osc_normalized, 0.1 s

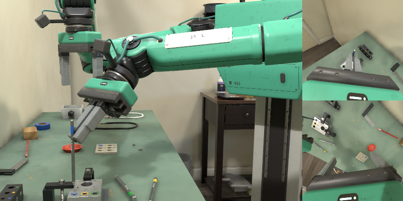R 641 -258 216, 0 0 -100, 0 -100 0, 110. L 790 -87 141, 74 -4 -67, -5 -100 1, 5. Camera 1164 387 299, -77 -62 -16, -63 78 0

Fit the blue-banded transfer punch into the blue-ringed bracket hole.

[0.000, 0.000, 0.000, 0.000, 0.000, 0.000, -1.00, 0.000, 0.000, 0.000, 0.000, 0.000, 0.000, 1.00]
